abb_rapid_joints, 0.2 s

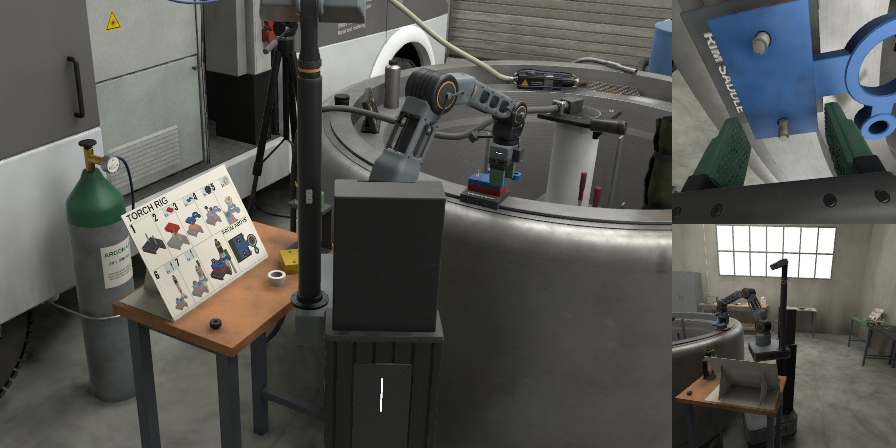R joints 47 22 94 0 64 -107, 380 -344 1112, 0 1 -100, 86 -50 0, 67. Torso joints 574. Base. Camera -1694 105 1949, 90 0 -43, 1 -100 1
MoveAbsJ [47.3,22.3,93.7,0.4,64.3,-107.2], vmax, fine, tool0;
g_MoveTo 66.9;
Set_torso [574.3];
Set_base [0.0,0.0,0.0];

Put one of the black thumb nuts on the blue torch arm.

MoveAbsJ [45.0,18.1,93.6,1.8,68.3,-103.6], vmax, fine, tool0;
